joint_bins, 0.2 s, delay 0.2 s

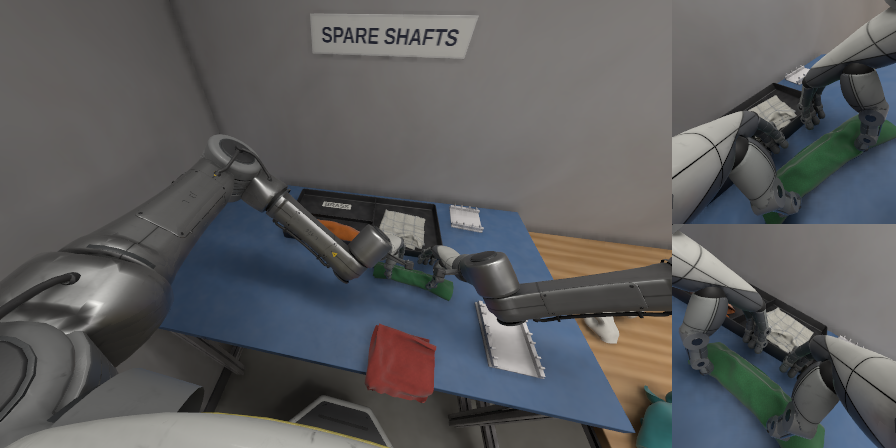R joints 75 64 -119 124 1 -46 125, 549 -175 39, 1 20 -98, 99 10 3, 67, tips 12 9 133, 25 92 136, 7 92 135, -12 92 131. L joints 81 30 -111 111 19 -56 122, 557 -81 39, -3 -20 -98, -96 27 -3, 67, tips 12 -9 133, 25 -92 135, 6 -92 135, -12 -92 132. Torso joints 834. Base. Head 12 46. Camera 135 15 634, 68 15 -72, 21 -98 0

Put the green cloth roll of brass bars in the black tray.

128 128 128 129 128 127 128 165 128 128 128 128 128 128 128 128 128 128 128 128 128 128 128 128 128 128 128 165 128 128 128 128 128 128 128 128 128 128 128 128 128 128 128 128 128 128
